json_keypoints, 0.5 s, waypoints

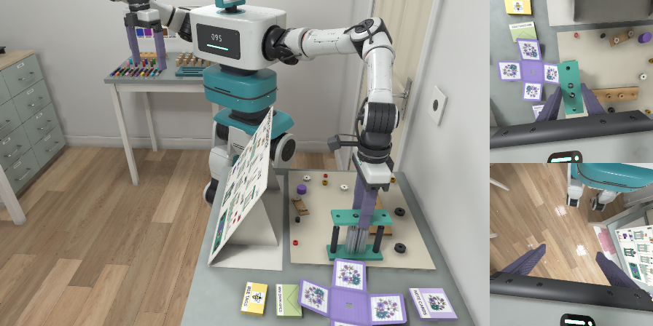R 355 -116 1166, 0 0 -100, 0 100 0, 128. L 373 677 945, 0 0 -100, -77 -64 0, 48. Base. Camera 1054 912 1539, -63 -56 -55, -65 76 -3
{"right": {"points": [354.7, -116.6, 1286.5, 354.8, -190.4, 1166.3, 354.8, -42.4, 1166.6]}, "left": {"points": [373.1, 677.4, 1064.8, 347.1, 655.4, 944.9, 399.2, 699.0, 944.8]}, "base": [0.0, 0.0, 0.000]}

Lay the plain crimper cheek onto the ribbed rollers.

{"right": {"points": [354.5, -117.0, 1286.5, 354.6, -190.7, 1166.3, 354.5, -42.7, 1166.7]}, "left": {"points": [372.8, 676.8, 1046.1, 349.4, 657.0, 926.1, 396.4, 696.3, 926.1]}}
